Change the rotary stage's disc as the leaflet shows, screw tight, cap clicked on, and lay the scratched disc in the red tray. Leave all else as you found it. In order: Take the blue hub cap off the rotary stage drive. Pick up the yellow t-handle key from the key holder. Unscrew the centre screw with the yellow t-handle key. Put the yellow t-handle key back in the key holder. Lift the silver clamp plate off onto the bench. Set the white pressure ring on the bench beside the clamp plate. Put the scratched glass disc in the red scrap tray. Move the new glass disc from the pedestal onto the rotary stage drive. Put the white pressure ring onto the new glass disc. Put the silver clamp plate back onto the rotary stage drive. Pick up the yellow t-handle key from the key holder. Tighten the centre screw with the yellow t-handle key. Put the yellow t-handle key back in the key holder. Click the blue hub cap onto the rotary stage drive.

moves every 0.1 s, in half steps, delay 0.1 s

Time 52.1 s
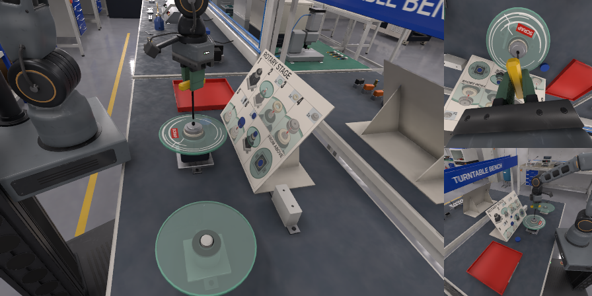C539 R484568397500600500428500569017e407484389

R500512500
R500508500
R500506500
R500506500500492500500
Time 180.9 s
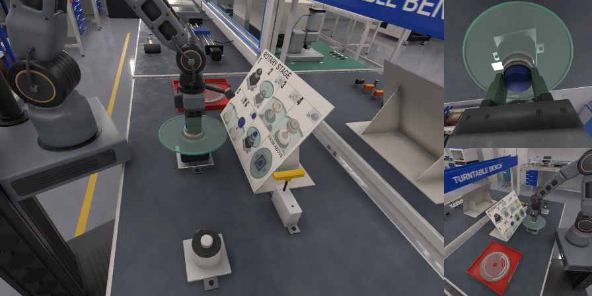C539 R483597397500600500523500403045e424487390

R500494500
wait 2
R500496500500500500530
R500500500
hold
R500496500
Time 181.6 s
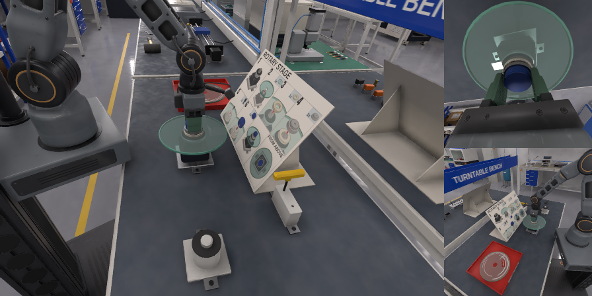C539 R483597397500600500523500403045e424487390

R500482500
R499462502
R497440501
R495424502
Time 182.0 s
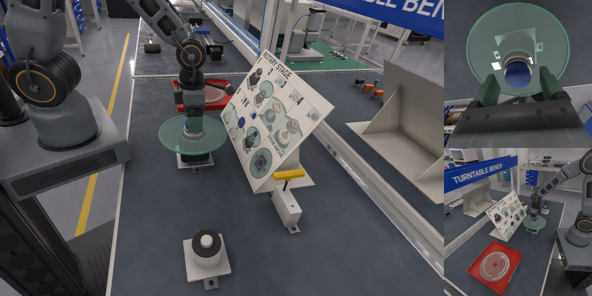C539 R483593397500600500523500403075e421486390

R484416508
R472414517
R457422526
R448430533
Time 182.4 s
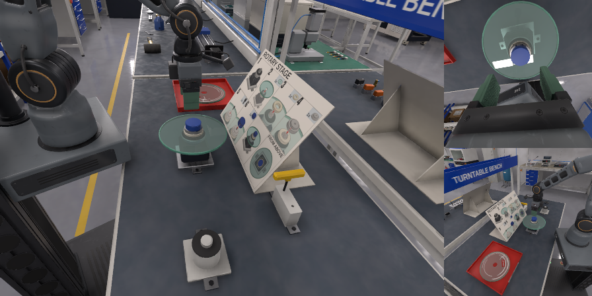C539 R480576399500600500523500403075e407484389

R445440534
R448446533
R460460525
R472474517
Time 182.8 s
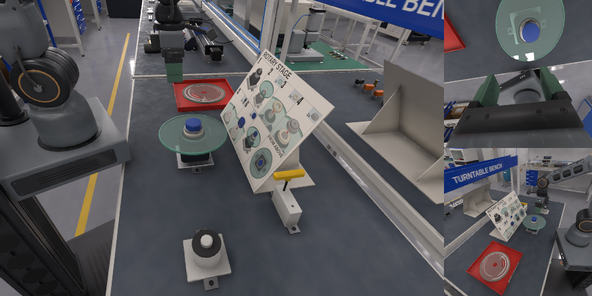C539 R469562406501600500523500403075e392484386

R485488509
hold
hold
hold
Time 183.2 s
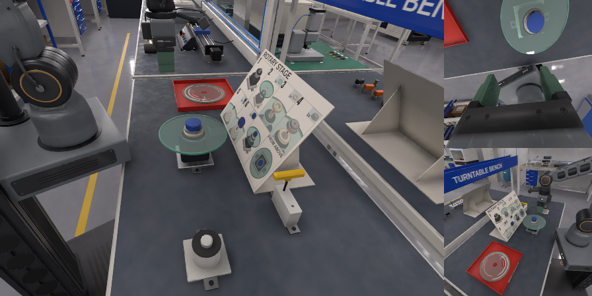C539 R465559408500600500523500403075e387484384

hold
hold
hold
hold
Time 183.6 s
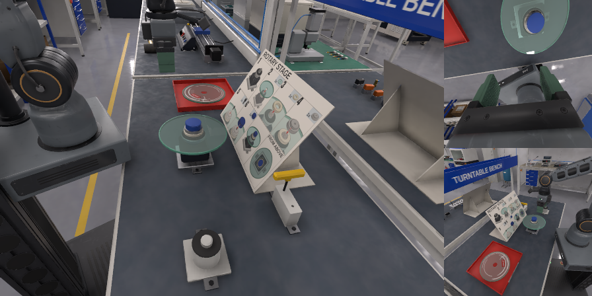C539 R465559408500600500523500403075e388484384

hold
hold
hold
hold
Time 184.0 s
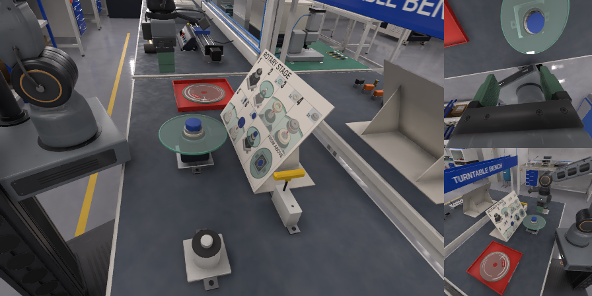C539 R465559408500600500523500403075e388484384

done
